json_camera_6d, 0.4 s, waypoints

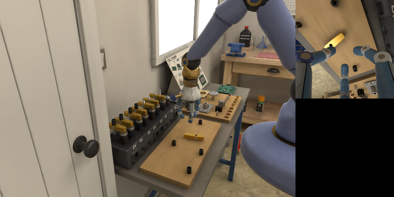R 181 80 994, 4 91 40, -4 -40 91, 41, tips 0 -29 147, 24 14 147, -25 14 147. Base. Camera 594, -3 -92 -40
{"arm": {"position": [0.181, 0.080, 0.994], "rotation": [-0.999, 0.051, -0.017, -0.036, -0.403, 0.914], "gripper": 0.041, "thumb": [0.000, -0.029, 0.147], "index": [0.024, 0.014, 0.147], "middle": [-0.025, 0.014, 0.147]}, "base": [0.000, 0.000, 0.000]}

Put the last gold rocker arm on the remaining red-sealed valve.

{"arm": {"position": [0.201, 0.111, 0.983], "rotation": [-0.950, -0.087, 0.299, 0.309, -0.396, 0.865], "gripper": 0.041, "thumb": [0.000, -0.028, 0.146], "index": [0.024, 0.014, 0.147], "middle": [-0.025, 0.014, 0.147]}, "base": [0.000, 0.000, 0.000]}
